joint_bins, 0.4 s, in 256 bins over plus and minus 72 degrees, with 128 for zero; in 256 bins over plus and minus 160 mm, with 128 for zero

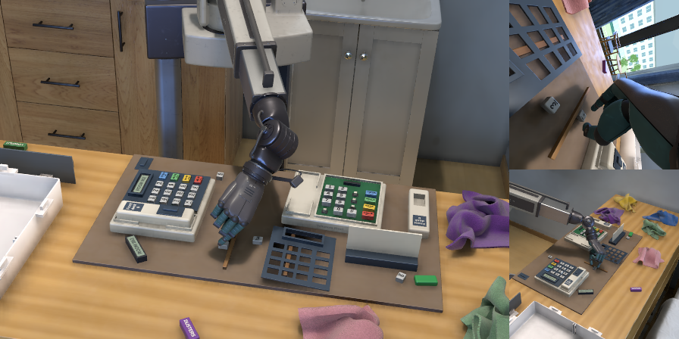R joints -4 76 141 -46 -56 31, 731 -73 44, -15 -47 -87, 95 -30 0, 11, tips 15 26 122, 15 69 123, 6 36 87, -8 31 78, -18 32 70. Torso joints 711. Base. Camera 1986 -190 1025, -83 12 -54, 12 99 3

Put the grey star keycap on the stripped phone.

128 125 131 127 130 130 9 128 132 128 129 122 127 128 128 128 128 128 128 128 128 128 128 128 128 128
